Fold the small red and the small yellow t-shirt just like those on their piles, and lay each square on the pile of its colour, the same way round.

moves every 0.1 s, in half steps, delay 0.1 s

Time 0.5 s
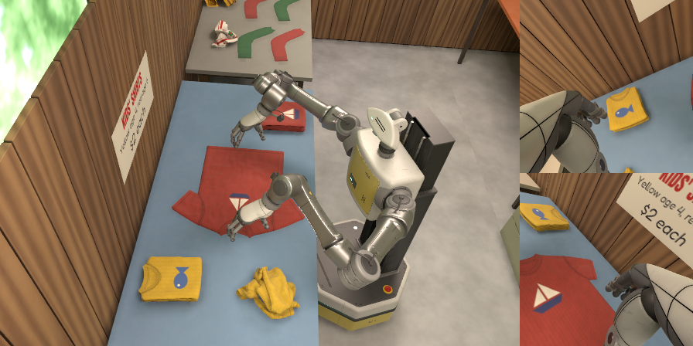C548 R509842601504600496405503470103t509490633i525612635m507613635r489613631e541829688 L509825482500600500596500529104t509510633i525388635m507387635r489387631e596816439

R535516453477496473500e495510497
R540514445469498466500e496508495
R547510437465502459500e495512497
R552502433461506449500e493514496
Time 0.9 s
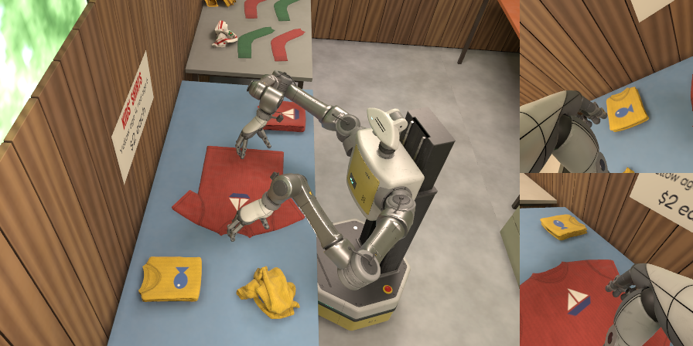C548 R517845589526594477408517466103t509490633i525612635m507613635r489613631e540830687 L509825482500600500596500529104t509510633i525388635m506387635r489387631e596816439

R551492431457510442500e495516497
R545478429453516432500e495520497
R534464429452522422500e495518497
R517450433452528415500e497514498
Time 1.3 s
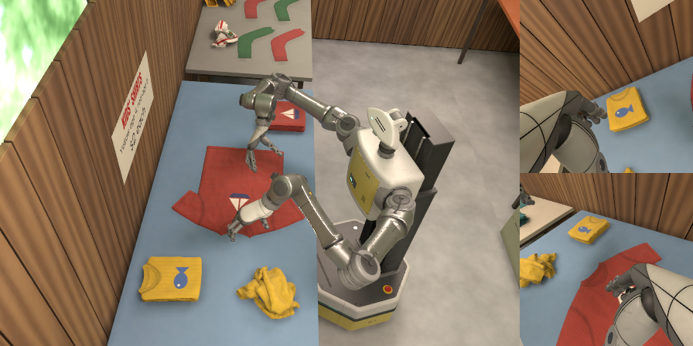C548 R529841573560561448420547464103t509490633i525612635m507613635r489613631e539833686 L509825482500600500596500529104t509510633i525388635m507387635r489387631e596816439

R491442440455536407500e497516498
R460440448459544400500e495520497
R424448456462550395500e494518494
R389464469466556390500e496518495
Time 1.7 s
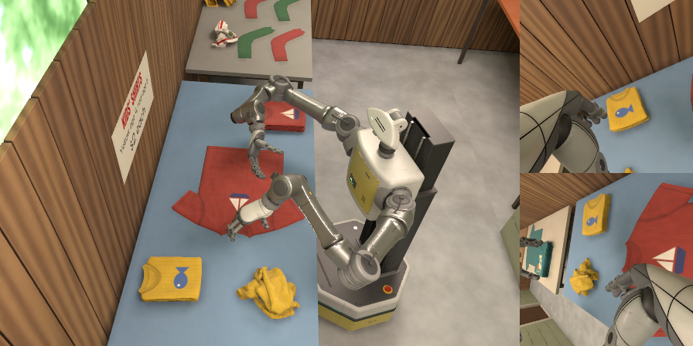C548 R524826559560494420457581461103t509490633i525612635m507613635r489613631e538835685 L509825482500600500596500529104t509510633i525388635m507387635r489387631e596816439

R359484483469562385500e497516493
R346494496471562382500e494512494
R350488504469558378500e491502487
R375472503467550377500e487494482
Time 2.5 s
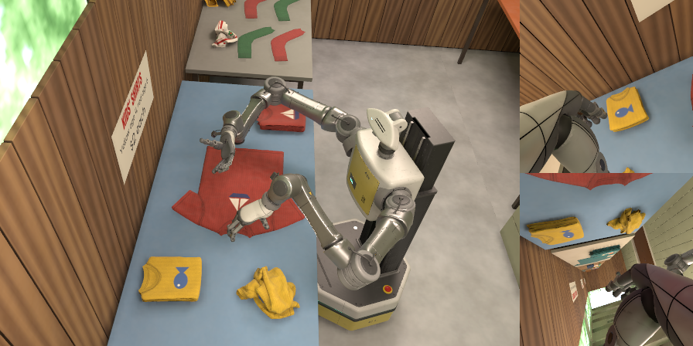C548 R468815555433463435552540424103t509490633i525612635m506613635r489613631e535835680 L509825482500600500596500529104t509510633i525388635m506387635r489387631e596816439

R479530482474522374500e483484470
R487552487481526374500
R489570502492534383500
R490578522502540397500e490498482
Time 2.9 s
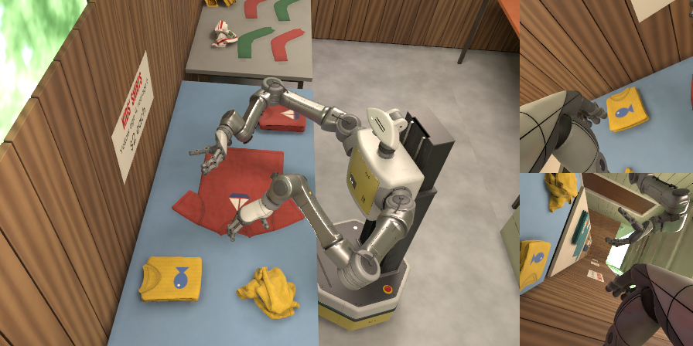C548 R461824552417528451543474413103t509490633i525612635m506613635r489613631e532831674 L509825482500600500596500529104t509510633i525388635m506387635r489387631e596816439

R496576536507542412500e490502482
R506570539509540423500e493500486
R513558539510536433500e493500486
R521552537513534439500e493502486
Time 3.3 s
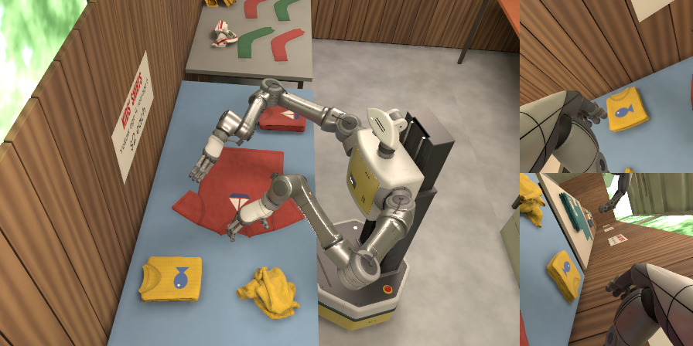C548 R461845561449583477486466407103t509490633i525612635m506613635r489613631e530830671 L509825482500600500596500529104t509510633i525388635m507387635r489387631e596816439

R529544533513530446500e493502486
R529534528512526455500e493502486
R529528525510522462500e495502490
R527522522510518469500e495502490
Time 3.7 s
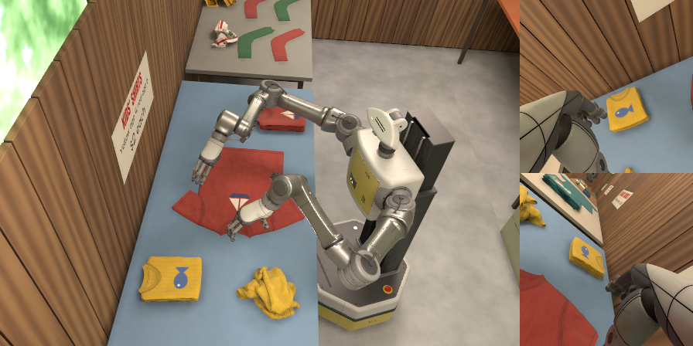C548 R468856569482598493456485412103t509490633i525612635m506613635r489613631e529831670 L509825482500600500596500529104t509510633i525388635m507387635r489387631e596816439

R524514518509514475500e495500490
R517508514506510483500e495498490
R512504508505506489500e497502493
R507502504
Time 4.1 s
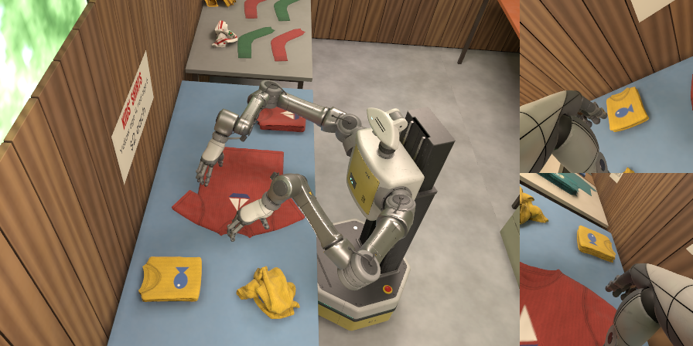C548 R472859573498600499446499416103t509490633i525612635m506613635r489613631e529830669 L509825482500600500596500529104t509510633i525388635m506387635r489387631e596816439

hold
R502498501500500500500
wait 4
R504496500
hold
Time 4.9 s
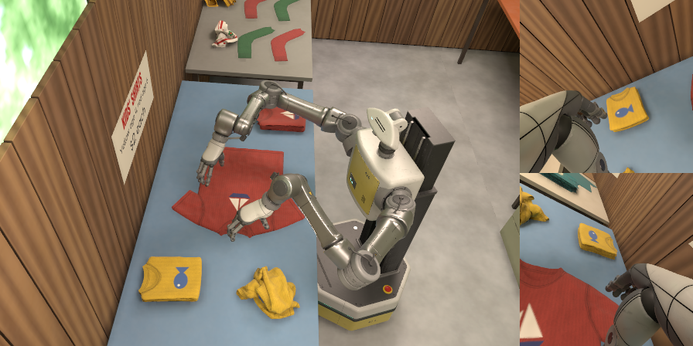C548 R473859573500600500445500416103t509490633i525612635m506613635r489613631e529830669 L509825482500600500596500529104t509510633i525388635m507387635r489387631e596816439

hold
hold
R501498498t500503501i500499501m500499500r500498500 L505500508500504500500t500497501i500501501m500501500r500502500
R499498494t500512503i500493502m500496501r500494500 L509502515500510500500t500488503i500506502m500504501r500505500
R499498490t500502501i500497501m500497500r500497500 L513506520500516500500t500497501i500503501m500503500r500503500
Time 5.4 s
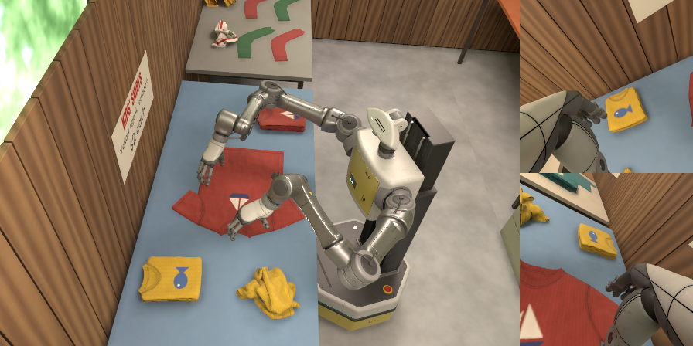C548 R473859572500600500445500416101t509493634i525610636m506612635r489611631e529830668 L510826483500600500597500525101t509507634i525390636m506389635r489389631e596816439

R497500486500498500500t500503500i500496500m500495500r500496500 L517508525500520500500t500497500i500504500m500505500r500504500
R495502485i500496499r500495500 L519512533500526500500i500506499r500505500
R494504484500498500500t501503499i500493499m500495500r500493500 L522516540500530500500t500498499i500507499m500505500r500507500
R495506482500498500500t501506499i500493499m500493500 L521520542502532501500t501495499i500507499m500507500
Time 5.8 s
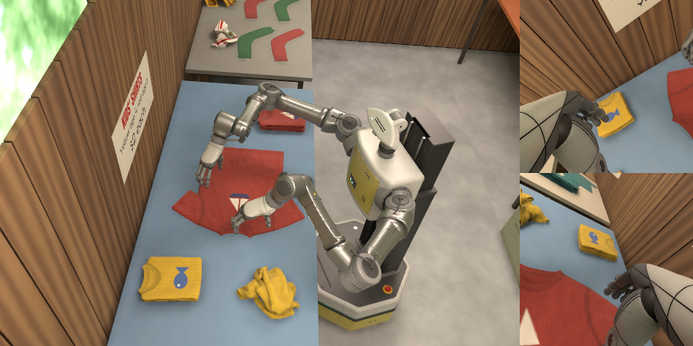C548 R471860569500600500446500416091t510497634i525602636m506606635r489604631e527831665 L513829490500600499600500507091t510503634i525398636m506394635r489395631e597819437

R496506481500496500500t501508500i500498500r500494500 L521524542502532501500t501492500i500503500r500506500
R493508481i500496500m500493500r500495500 L522526540500530500500t502490500i500505500m500507500r500505500
R493510481500498500500t501505500i500496500m500495500r500494500 L522528540501530498500t501496500i500506500m500505500r500506500
R495510482t501504500i500494500m500492500r500495500 L519532541501532498500t501497500i500505500m500508500r500505500
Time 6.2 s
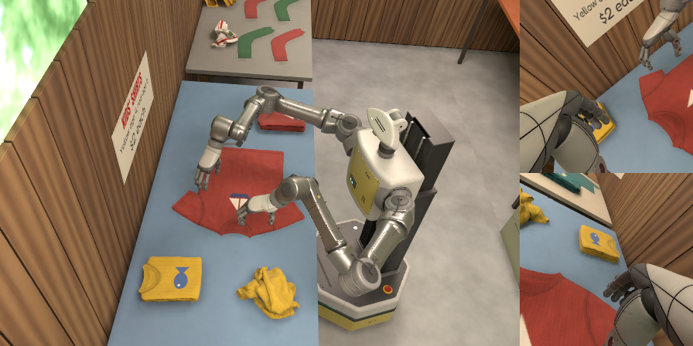C548 R470862565501600500448501415078t511504634i525598636m506599635r489598631e526832662 L517834498500600499599500486076t511494634i525403635m506401635r489401631e597822436

R493510481499496502500t501505500r500494500 L519532541502532501500t501497500i500505500r500506500
R494512480t501504500i500496500m500495500r500495500 L519534541502532501500t501496500i500505500m500505500r500505500
R494514480500498500500t501505500i500495500m500495500r500495500 L519536541501530498500t501495500i500505500m500505500r500505500
R493514481502496501500m500495500r500495500 L518540542501530498500t501496500i500505500m500505500r500505500
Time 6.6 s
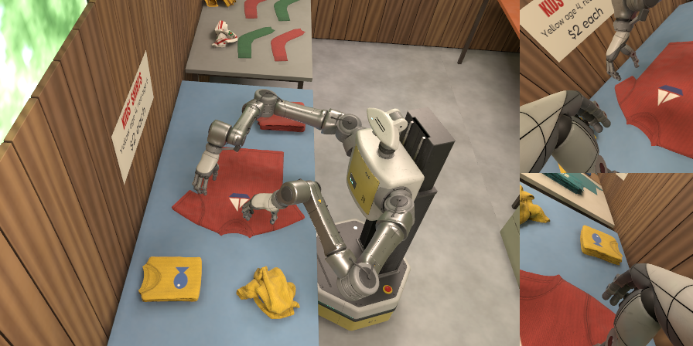C548 R468865561501600500450500413066t512509634i525592636m506592635r489592631e524834658 L521842507500600500593500462065t512491634i525410635m506408635r489408631e597828436

R493516481t501504500i500496500m500495500r500495500 L518540542500532500500t501496500i500505500m500505500r500505500
R493516481499498502500t501504500i500495500m500495500r500495500 L519542541500532500500t501496500i500505500m500505500r500505500
R496516481499496502500t501504500m500495500r500495500 L517542540500530500500t501496500i500505500m500505500r500505500
R494518480500496500500t501504500i500495500m500495500r500496500 L517544540503530499500t501496500m500505500r500505500
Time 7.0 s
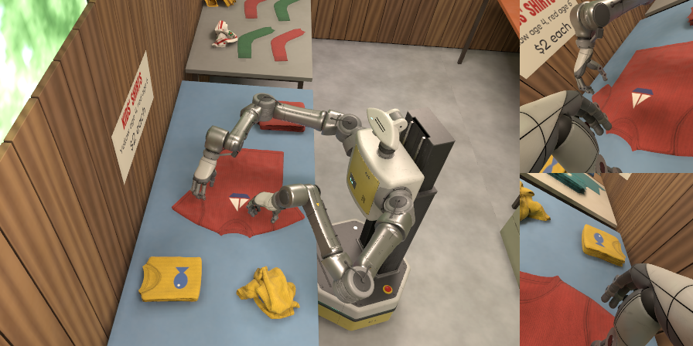C548 R466869556500600500453500412054t513515634i525585636m506585636r489585631e522836652 L525852517500600499579500439053t513485634i525416635m506415636r489415631e594836437

R494518480500496500500t501504500i500496500r500497500 L517544540501532498500t501496500
R494518480500496500500t501504500 L516544539500532500500t501496500i500501500
R493520481500496500500t500504500i500497500m500498500 L516546541500530500500t500493499i500505499m500503499
R494522480499496502500t501515498i500491498m500495499 L516550541500530500500t501483497i499511498m500506498
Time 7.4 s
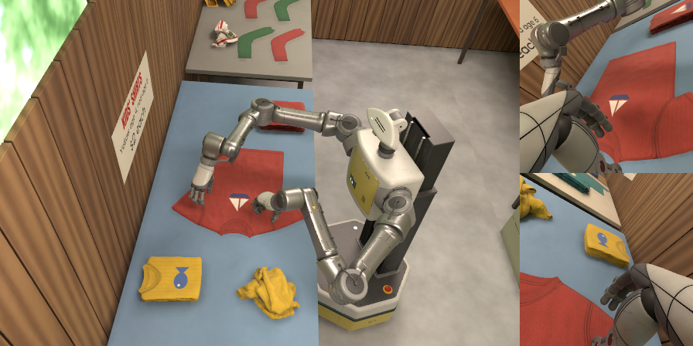C548 R464874551501600501456501410046t513519634i525581636m506581636r489582631e521839647 L528863526500600500562500422045t514480634i525419635m506419635r489418631e591843439

R494524480499496502500t500501500i501500500m501500500 L515554540500532500500t500499500i500499500m501500500
R492528479500496500500i500502500m500501500 L513558539502532501500t499504501i500496501m500498501
R491530480500496500500 L514562537502530501500
R495530482499496502500 L513558532500526500500
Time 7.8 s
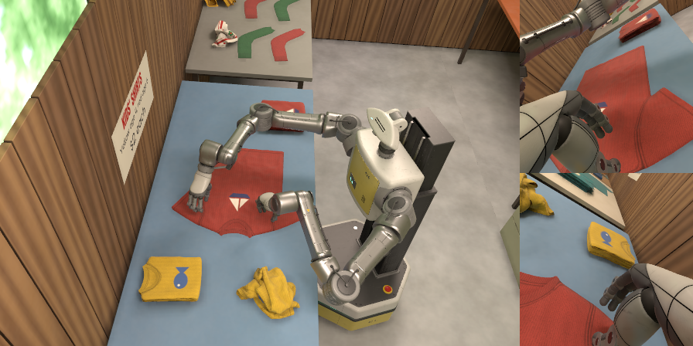C548 R462880547501600501459501409043t514521634i525581635m506581635r489582631e520842642 L531876535499600500541500409043t514479634i524419635m506419635r489418631e587853443

R497526486499496502500 L509548527500520500500
R499520490 L508534521500516500500
R500512493 L507524514500510500500
R500504496 L505512508500506500500
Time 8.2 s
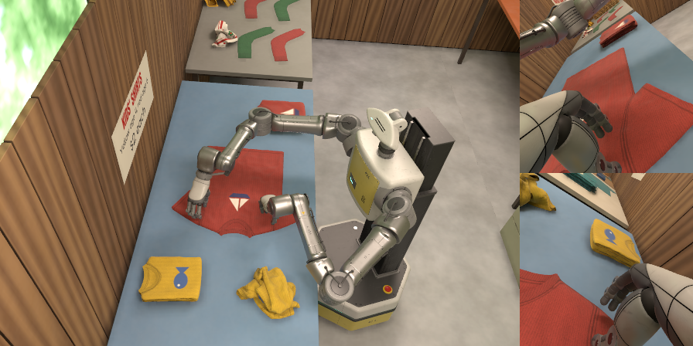C548 R461885544500600500460500408044t514521634i525581635m506581635r489582631e520845639 L532885540500600500530500405044t514480634i524419635m506419636r489418631e585858446

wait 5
L503498499
hold
hold
hold
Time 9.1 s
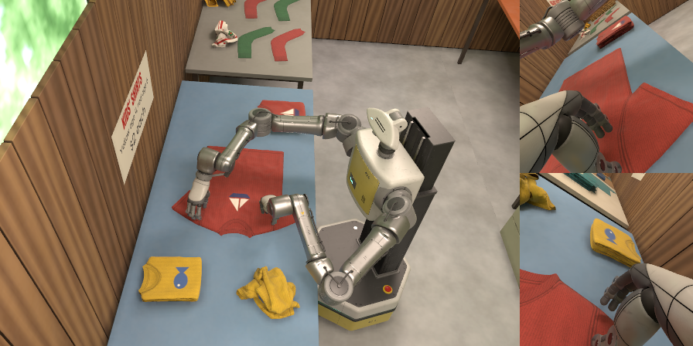C548 R461885544500600500460500408044t514521634i525581635m506581635r489582631e520845639 L532885540500600500529500404044t514480634i524419635m506419636r489418631e585858446

R502500501 L502500501
R503504502 L502504501
R503508502 L501506503
R503508502 L502508504
R503506502 L502508504
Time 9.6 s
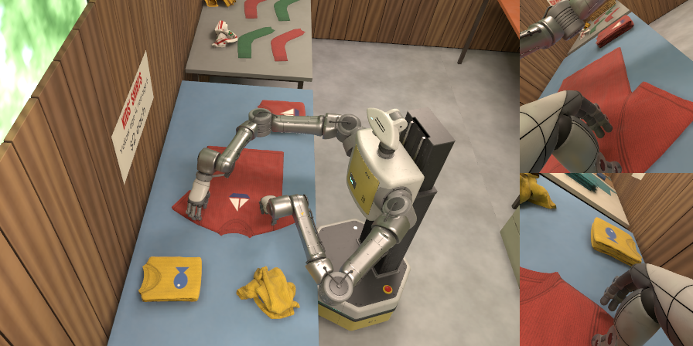C548 R461887544500600500460500408044t514521634i525581635m506581635r489582631e520846639 L532887540500600500529500404044t514480634i524419635m506419636r489418631e585859446

R503506502 L502506501
R502508501 L502506501
R502508501e499500494 L502508501
R503508502 L501510503
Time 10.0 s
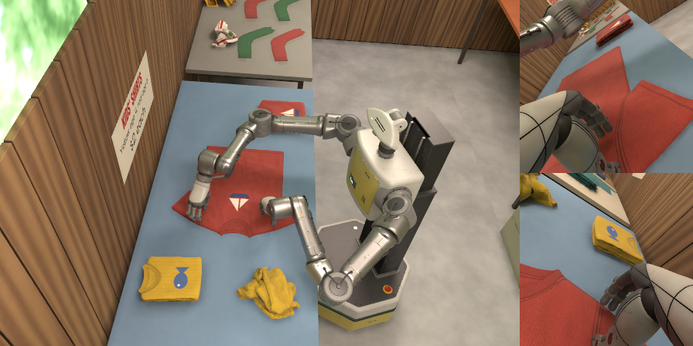C548 R461889544500600500460500408044t514521634i525581635m506581635r489582631e520847640 L532889540500600500529500404044t514480634i524419635m506419636r489418631e585860446

R503506502 L502508501
R502506501 L502508501
R502506501 L502508501
R502508501 L502508501
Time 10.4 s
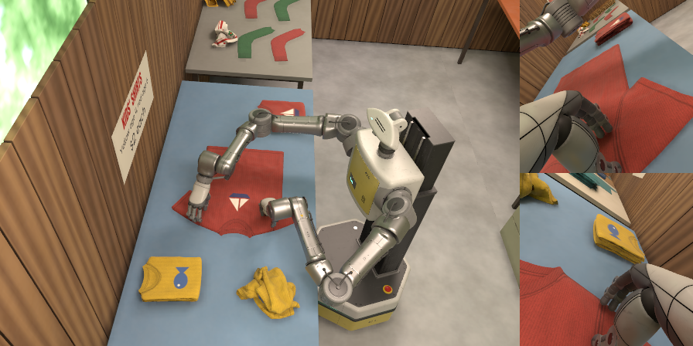C548 R461891544500600500460500408044t514521634i525581635m506581635r489582631e520848640 L532891540500600500529500404044t514480634i524419635m506419636r489418631e585862446

R502508501 L502506501
R503508499 L502506501
R503508499 L503508499
R502508501 L503508499e504502498
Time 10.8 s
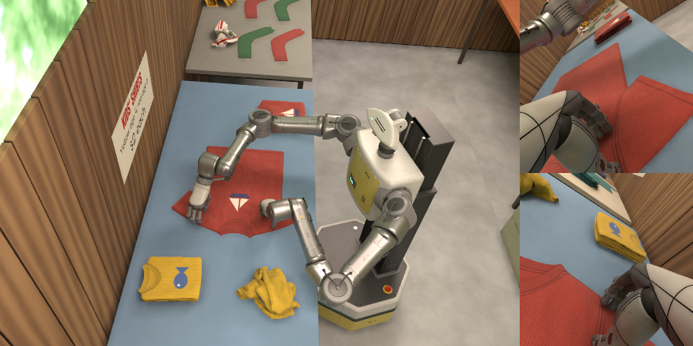C548 R461893544500600500460500408044t514520634i525581635m506581635r489582631e520849640 L532893541500600500529500404044t514480634i524419635m506419636r489418631e586863446

R503508502 L502508501e500498500
R503512502 L502510501e499504502
R502498501 L501498498i501499500e499504502
L501498498i501499500
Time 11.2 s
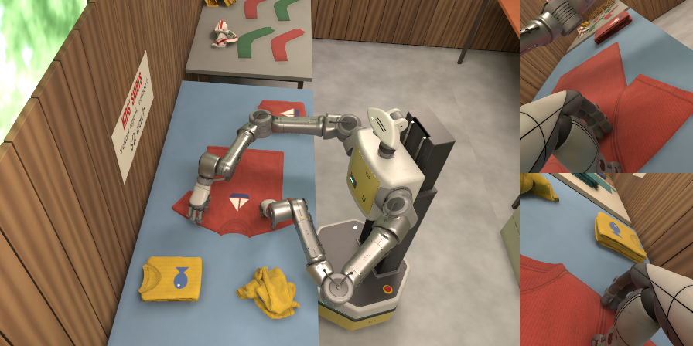C548 R461893545500600500460500408044t514521634i524581635m506581635r489582631e520849640 L532893540499600500529500404044t514480634i524419635m506419635r489418631e586863446

Rm501500500 L502500501
Lm500499500
hold
Ri501500500m500501501
R503500499t500499501
R503502499 L502502501
L502506501
L502508501m501499500
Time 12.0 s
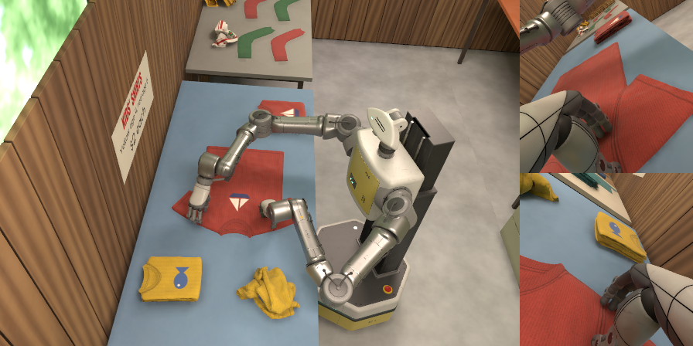C548 R461893544500600500460500408044t514521634i525581635m507581635r489582631e520849640 L532893541499600500529500404045t514480634i525419635m506419635r489418631e586863446

R502504501t500499500m500502500
hold
R502506501i499501500 L503506499t500499500i500499501m500499501
hold
Lm500499501
R503504499
Rt500502499i500497500m500498500r500497500 Li500501500r500503500
R502504501t501512498i500494500r500494500 Lt501487498i500507499m500503499r500507500
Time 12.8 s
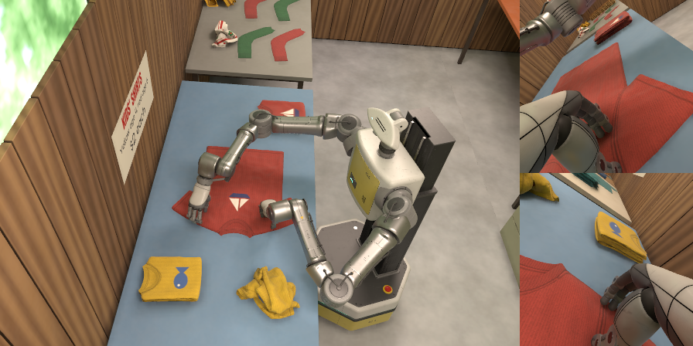C548 R461893544500600500460500408044t514521634i524581635m507581635r489582631e520849640 L532893541499600501529501404044t514480634i525419636m507419635r489418631e586863446

Rt502525494i499488498m500494499 L502504501t502474494i499514497m500507498
R502504501t503535489i499482495m500490497 Lt503466489i498520495m499510497
Rt503534487i499480494m499487497r500496500 L501504498t503468487i498522494m499512497r500504500
Rt500517494i499488497r500495500 Lt500484494i499513497m500508499r500505500
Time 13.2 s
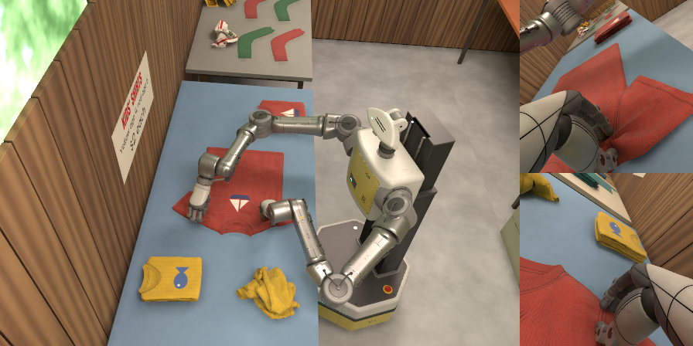C548 R461894544500600500460500408005t519548627i524567632m507573633r489576631e520849640 L532894541500600500529500404005t519452627i523434632m506427633r489425631e586863446

R502500501t498499502i500497501m500496501r500494500 L503502499t498499501i500506499m500504501r500506500
R502502501t497492505i500499501r500493500 Lt497505503i500503500r500506500
Rt497490505i500500501m500501502r500494500 Lt497508504i500502500m500500501r500506500
R502504501t497490504i500501501m500500501r500494500 Lt497509504i501500501m500500501
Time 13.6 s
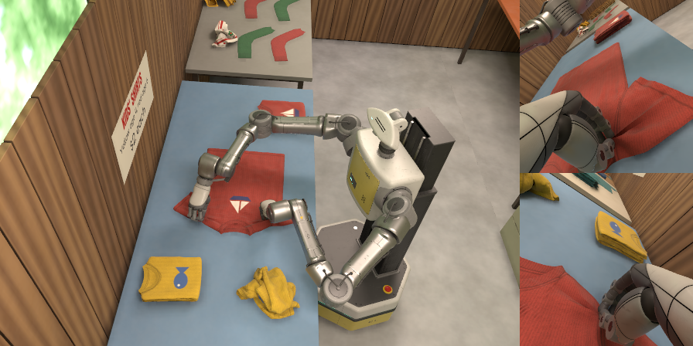C548 R461894544500600500460500408000t519550629i524564633m506567633r489569631e520849640 L532894541499600500529500404002t519453629i524436633m506433633r489432631e586863446

Rt498492503i501502501m500501501 L503506499t498508503
R502506501t498493503i501503502m500501502 Lt498506502i501498501r500502500
Rt498493503 L503506499i500497501m500498501r500501500
Rt498490503i500506502m500504502r500504500 Lt498507502i500495502m500497502r500497500
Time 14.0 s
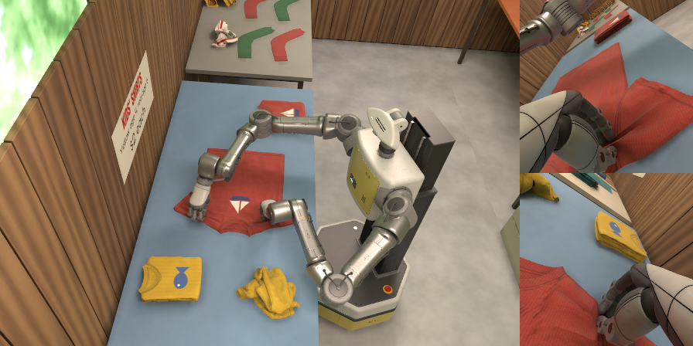C548 R461893544500600500460500408004t518544631i524564634m506566634r489564631e520849640 L532894541499600500529500404010t517460632i524436633m506433634r489435631e586863446

Rt497486502i501509501m500507501r500508500 Lt498510502i501492502m500494502r500492500
R502506501t497484502i501510501r500510500 Lt498511502i501491502r500491500
Rt497484502i501510501m500508501 L502506501t498511502i501490502m501493502
Rt498487502i500508502 L502506501t498510501i501490501m501494501
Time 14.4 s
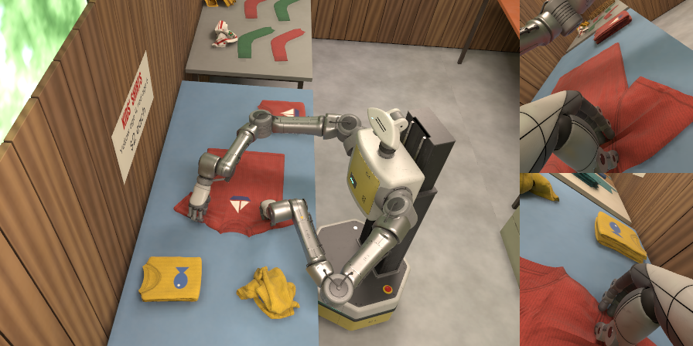C548 R461893544500600500460500408021t516533633i525570634m506571634r489574631e520849640 L532893541499600500529500404021t516468633i524431634m506429635r489427631e586863446

Rt498489502i500507502m501505502 Lt498509501i501491501m501494501
R502506501t498489502i500507502 L503504499t499508501i501492501m500495501
R502506501t500498501i501501501m500499501r500497500 Lt500502501i500498501m500498501r500503500
Rt501510498i500495499m500498499r500494500 Lt501486497i499506499m499504499r500505500
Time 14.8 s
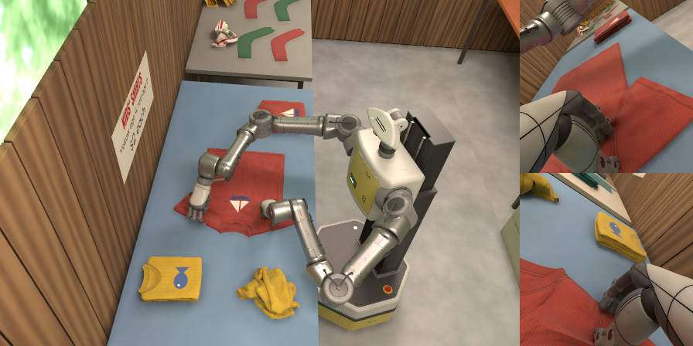C548 R461893544500600500460500408028t515528634i524572635m507574635r489574631e520849640 L532893541499600500529500404032t515473634i525425635m507425635r489426631e586863446

R502506501t502523493i499488496m500494497 L500506500t503469490i498515496m499509497
Rt503531489i498483495m500491497r500495500 Lt505456480i498524492m499513495
Rt504533484i498481492m499489496 L502502501t504465482i498521492m500512496r500502500
Rt502525487i498484494m499491498r500498500 Lt502476487r500502500
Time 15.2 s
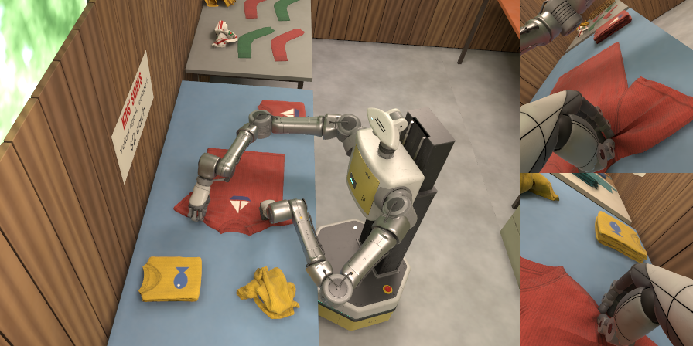C548 R461894544500600500460500408000t519548629i524563633m506565632r489568631e520849640 L532894541500600500529500404000t519450628i524435633m506435632r489431631e586863446

Rt502522489i499485494r500497500 L503502499t501479489i498516494m500507499r500503500
R502502501t501516493i499488496m500498500 L502504501t501483492i499515495m500506499r500503500
Rt500510497i499490498m500499501r500496500 L502504501t500489496i499512497m500505500r500504500
R503506499t499503500i499493499m501500501r500497500 Lt499496499i499508499m500503500
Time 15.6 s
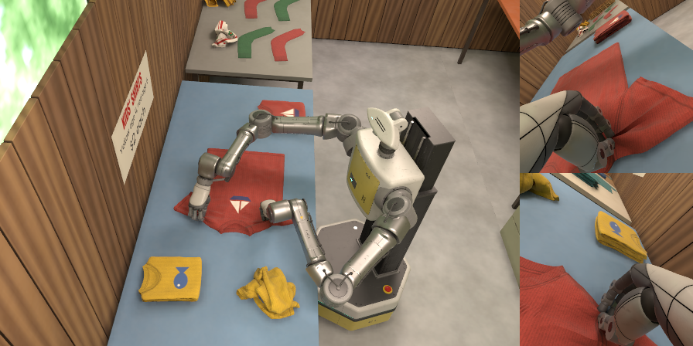C548 R461894545500600500460500408000t519549630i524563634m506563633r489564631e520849640 L532894541499600500529500404000t519450629i524435634m506436633r489435632e586863446

Rt499499501i500496500m501501501r500497500 L503506499t498500501i499505499m500501500r500503500
Rt499498502m500500501r500497500 Lt498502502i500504500m500501500r500503500
R502506501t499498501i500497500m500500501 Lt498502502i500503500
R502506501t498495502i500500501m500501501r500501500 L501506498t498506502i501501500m500499501r500499500
Rt499494502i500504501m500500501r500497500 Lt499506503i501495501m500500501r500503500
Rt499497503m500497501r500495500 L503504499t499503502m500502501r500506500
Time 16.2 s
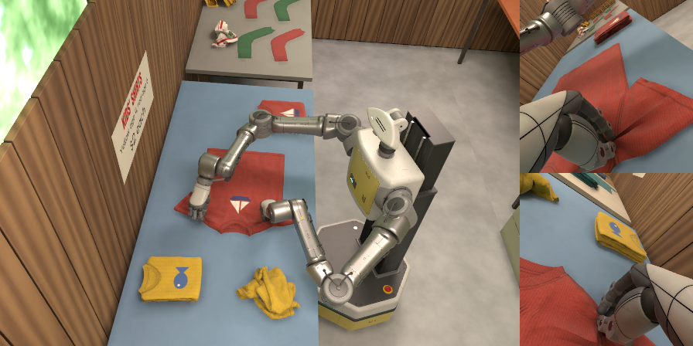C548 R461893544500600500460500408001t518544632i524561635m506563634r489561631e520849640 L532893541499600500529501404002t518455632i524437634m506437634r489437632e586863446

L503504499m500503501
R502506501t500500502m500496501r500494500 Lt500499501m500504501r500506499
Rt500502501m500495500r500494500 Lt500498501m500504500r500507499
Rt500503501m500494500 Lm500505500
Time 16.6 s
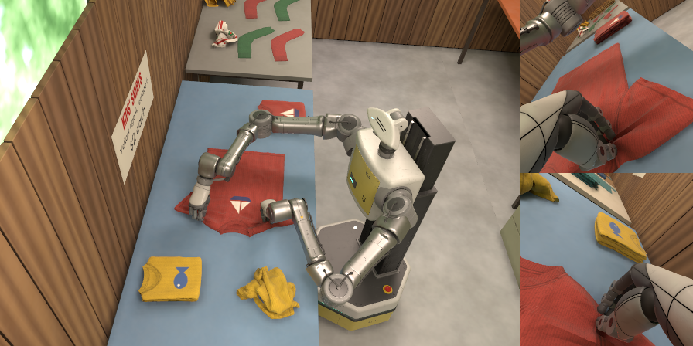C548 R461893544500600500460500408001t518545634i524565635m506561636r489555632e520849640 L532893541499600500529500404003t517456634i525434635m506439635r489444632e586863446

R502508501t501504500m500494499 Lt501496500m500505500
R502506501t501507498i500497499m500496498r500504500 Lt501495500m500505500
Rt503525489i499486496m499491495r500504500 Lt501492498i500502500m500502499r500494500
Rt505540477i497478491m499486492 L501506498t503475489i498513496m499508496r500495500
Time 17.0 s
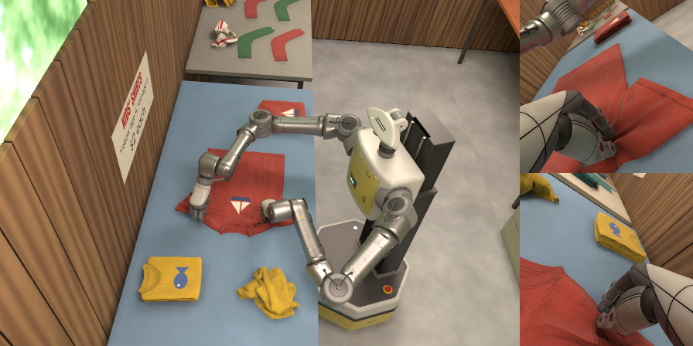C548 R461893544500600500460500408000t518546635i525565635m507559636r489553632e520849640 L532893541499600500529500404002t517455635i525433635m507442636r489448631e586863446

Rt507545471i496475489m499483491 Lt506459477i497522491m499513493r500496500
Rt506544472 Lt506456471i497524489m499516491
R502506501t506544472 L500504500t506458473
Rt506543472i495478489 Lt506458473m500516492
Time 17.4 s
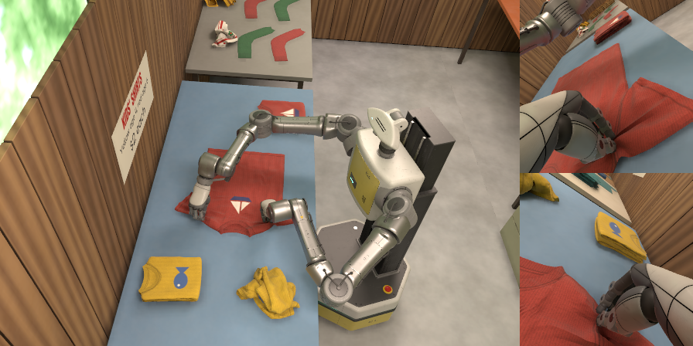C548 R461893545500600500460500408000t518549634i527561634m509560636r489555632e520849640 L532893541499600500529500404000t518450634i522436634m506443635r489444631e586863446

Rt506543472 L503504499t506459473
Rt506544472 Lt506459473
Rt506544472 Lt506459473m497512494
Rt506544472 Lt506459473
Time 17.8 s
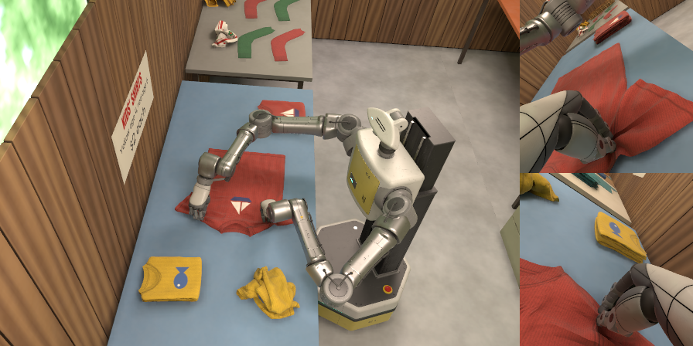C548 R461893545500600500460500408000t518549634i522562635m509560636r489555632e520849640 L532893541499600500529500404000t518450634i520436634m508444634r489443631e586863446

Rt506544472 Lt506459473
Rt506544472 Lt506459473
Rt506544472 Lt506459473
Rt506544472 Lt506459473
Rt506544472 Lt506459473
R502498501501498498500t506544472 L500496500t506459473
R503488499t506544472 L500486500t506459473
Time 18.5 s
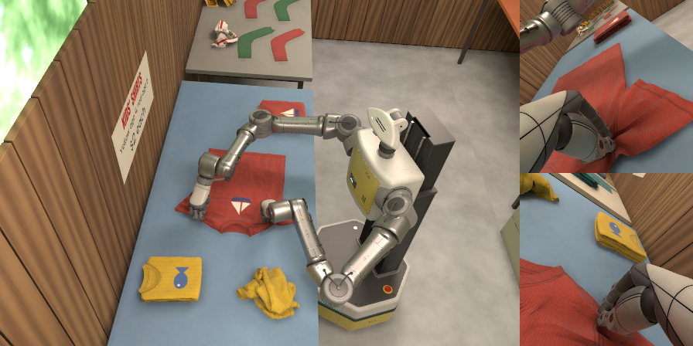C548 R461893545500600500460500408000t518549634i522562635m509560636r489555632e520849640 L532893541499600500529500404000t519450633i520436634m503448633r489445631e586863446

R501476498500498500500t506544472 L501474498501500498500t506459474
R501462498500496500500t506544472 L501462498501502498500t506459473
R503450499500494500500t506544472 L501452498500504500500t506459474
R501446498500494500500t506544472 L501446498500506500500t506460474m501502499
